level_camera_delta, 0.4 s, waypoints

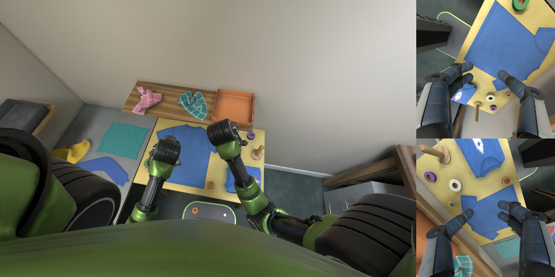R 81 658 305, 0 100 0, -54 0 -84, 42, tips 0 -30 145, 12 29 146, -12 29 146. L -157 708 267, 0 100 0, -30 0 95, 43, tips 0 30 145, 12 -30 147, -12 -30 147. Base. Camera 1022, 0 89 46, 100 0 0

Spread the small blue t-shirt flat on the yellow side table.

R503500500500500500499t500500500i500500501m500500501 L503499500500500500499t500500500i500500500m500500500 B498537500
